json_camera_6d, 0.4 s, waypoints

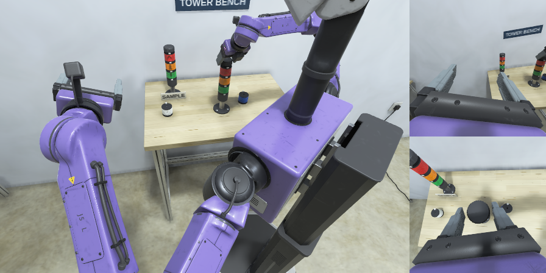R 91 -320 909, -25 14 96, 93 -25 28, 62. L -257 -128 506, -22 -66 72, 91 12 39, 94. Base. Camera 1541, 3 -69 -72
{"right": {"position": [0.091, -0.320, 0.909], "rotation": [-0.279, -0.958, 0.066, 0.928, -0.251, 0.276], "gripper": 0.062}, "left": {"position": [-0.257, -0.128, 0.506], "rotation": [0.342, -0.745, -0.572, 0.913, 0.121, 0.389], "gripper": 0.094}, "base": [0.000, 0.000, 0.000]}

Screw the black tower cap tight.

{"right": {"position": [0.090, -0.319, 0.909], "rotation": [-0.796, -0.584, 0.159, 0.554, -0.597, 0.580], "gripper": 0.062}, "left": {"position": [-0.257, -0.128, 0.506], "rotation": [0.342, -0.745, -0.572, 0.913, 0.121, 0.389], "gripper": 0.094}, "base": [0.000, 0.000, 0.000]}
